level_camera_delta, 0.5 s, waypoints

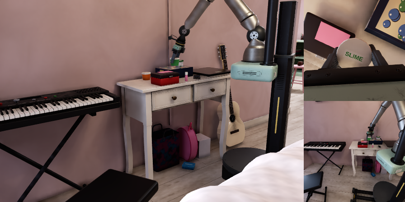R 155 223 1945, -31 94 15, 43 0 90, 66. Base. Camera 1132, -1 26 97, 100 3 0

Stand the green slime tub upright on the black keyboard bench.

R500500500500500500490 B558643666
